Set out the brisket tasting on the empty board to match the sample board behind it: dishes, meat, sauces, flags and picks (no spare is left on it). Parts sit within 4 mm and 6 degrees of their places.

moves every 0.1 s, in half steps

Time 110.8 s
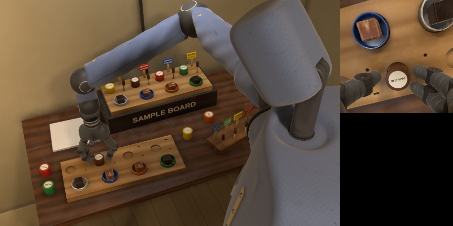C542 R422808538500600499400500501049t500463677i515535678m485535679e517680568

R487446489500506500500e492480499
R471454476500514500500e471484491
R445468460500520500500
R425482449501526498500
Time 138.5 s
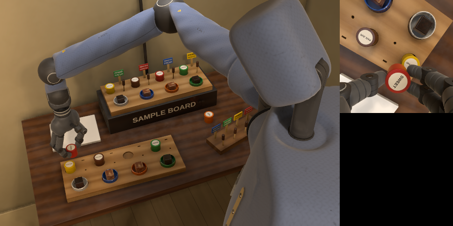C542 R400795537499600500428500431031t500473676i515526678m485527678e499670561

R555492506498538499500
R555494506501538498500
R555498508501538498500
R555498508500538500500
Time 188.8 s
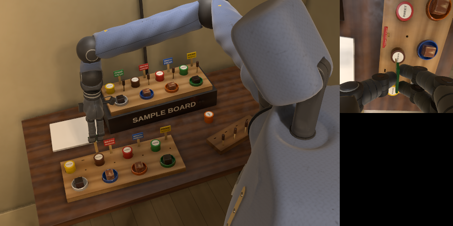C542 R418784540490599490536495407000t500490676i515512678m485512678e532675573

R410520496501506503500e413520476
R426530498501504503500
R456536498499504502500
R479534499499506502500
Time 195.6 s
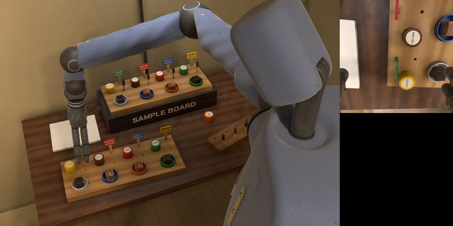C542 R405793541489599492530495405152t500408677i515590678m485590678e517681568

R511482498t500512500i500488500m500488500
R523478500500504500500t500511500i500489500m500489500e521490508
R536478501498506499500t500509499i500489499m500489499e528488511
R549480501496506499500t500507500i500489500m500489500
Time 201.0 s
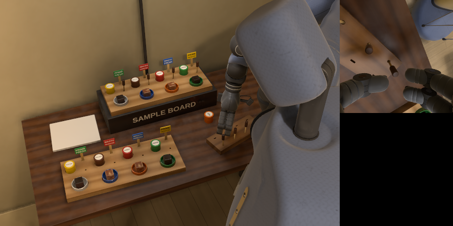C542 R545799557484596476481473406022t500477659i515522660m485521660e642649553

R499538497
R498538499
R499532497
R501526498
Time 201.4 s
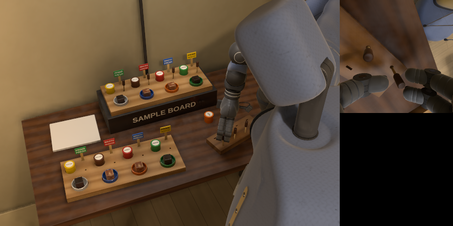C542 R544807557484596476481473406022t500477659i515522660m485521660e638651556

R501512498
hold
hold
R501498498t500505500i500495500m500495500
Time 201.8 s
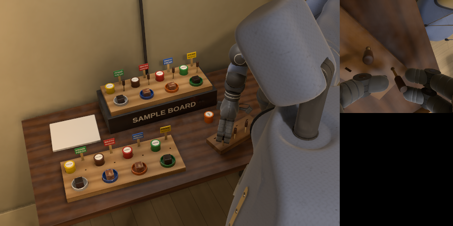C542 R544809557484596476481473406021t500477659i515522660m485521660e637652557

hold
Ri500495500m500495500
Rt500503500i500495500m500495500
Rt500503500i500495500m500495500
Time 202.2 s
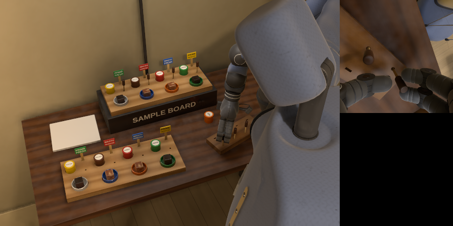C542 R544809557484596476481473406010t500483659i515515660m485515660e637652557

Rt500504499i500495500m500495499
Rt500504499i500495500m500495499
Rt500504500i500495500m500495500
Rt500504500i500495500m500495500
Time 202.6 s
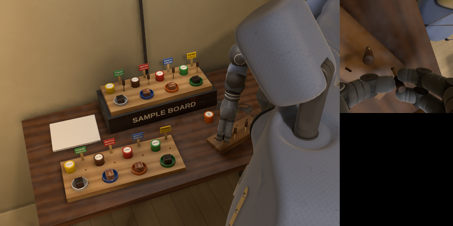C542 R544809557484596476481473406000t500487659i515510660m485509660e637652557

Rt500504500
Rt500499499i500500499m500500499
hold
Rt500501499i500499499m500499499
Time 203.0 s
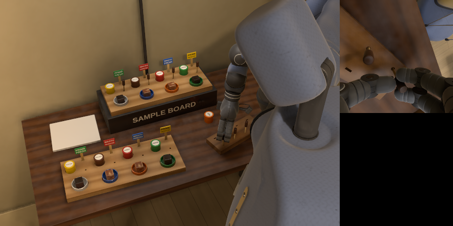C542 R544809557484596476481473406000t500487658i515508659m485508659e637652557

Ri500498500
hold
Rm500499500
hold
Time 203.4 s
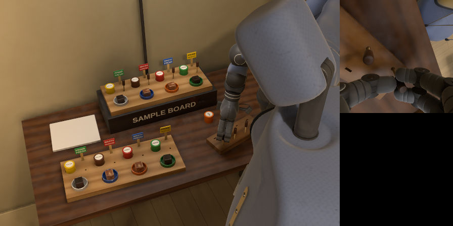C542 R544809557484596476481473406000t500488658i515507660m485507660e637652557

R501486498e510506495
R501466496
R495452496500504500500
R486446493501510498500
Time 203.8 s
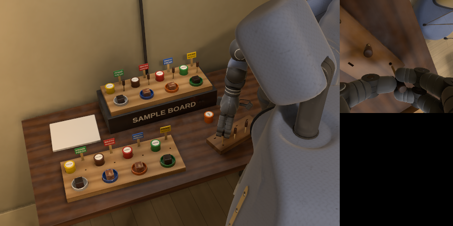C542 R544802557483596477479473406000t500489658i515507660m485507660e640651555

R465452491501518498500
R437464487500524500500
R413474482500528500500e473524522
R401480480501530498500e454532532
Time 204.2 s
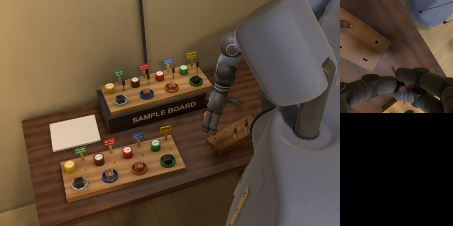C542 R529795554480596481462474411000t500489658i515507660m485507660e639652556

R395482478501530498500e445528537
R393486477500530500500e432530539
R396490476500530500500
R396490476500530500500
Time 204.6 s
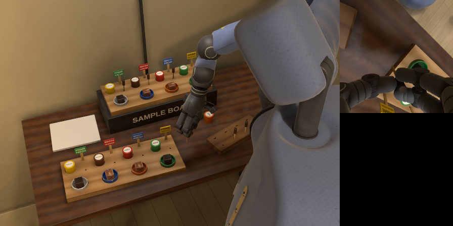C542 R506793550477596486442475422000t500489658i515507660m485507660e625659564

R396490476500530500500
R395490478502530501500
R395490478503530499500
R397490478501530498500
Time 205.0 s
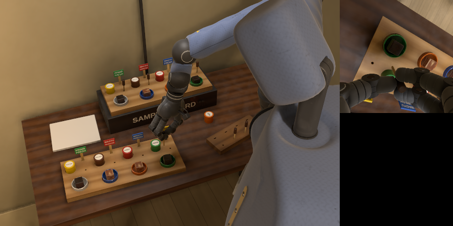C542 R483791545476597492426476437000t500489658i515507660m485507660e605664572

R394490475500530500500
R395490478500530500500
R398490477500530500500
R393490477502530501500e388520514
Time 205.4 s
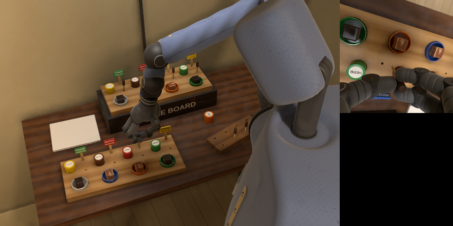C542 R460790540475597496414476456000t500489658i515507660m485507660e581670576

R395490478503530499500e383514510
R396490476501530498500e381512504
R396494476500532500500
R395498478500532500500
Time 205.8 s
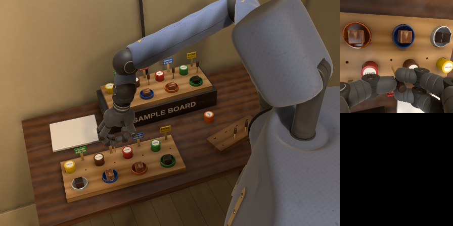C542 R437789536476597502405477477000t500489658i515507660m485507660e555673577

R397504478501530498500
R398514477501530498500
R406524478502530501500
R423538482502530501500
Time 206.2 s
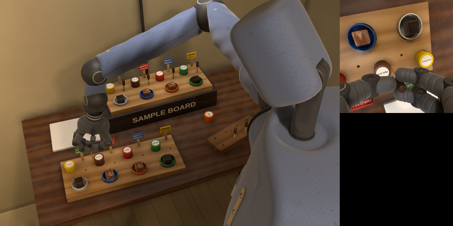C542 R416794532478597507402478499000t500489658i515507660m485507660e530678572

R447544487502526501500e431522478
R475540493502520501500
R491526495501514503500
R503514497
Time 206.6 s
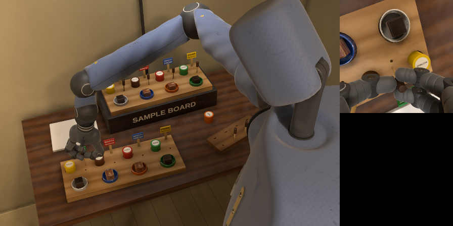C542 R410802530479597511403478512000t500489658i515507660m485507660e519682568

hold
R503496499500500500500
hold
hold
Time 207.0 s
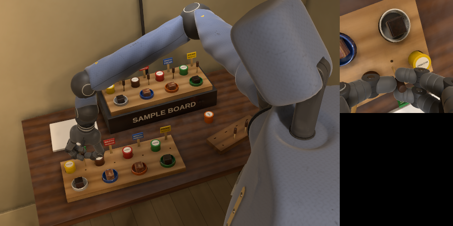C542 R410802530479597511403478512000t500489658i515507660m485507660e519682568

R501500492501498503500
R500500487
R500502487
R500504489
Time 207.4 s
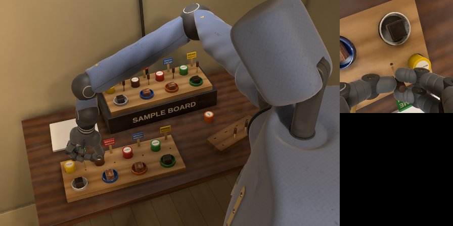C542 R410803529478597511403477511000t500489658i515507660m485507660e519683568

R500514494
R501520496
R501522498
R501520498
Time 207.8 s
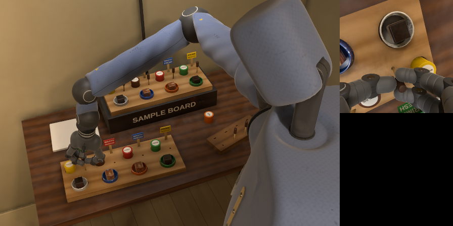C542 R410808529478597511403477511000t500489658i515507660m485507660e518685568

R501512496
hold
R503496499
hold
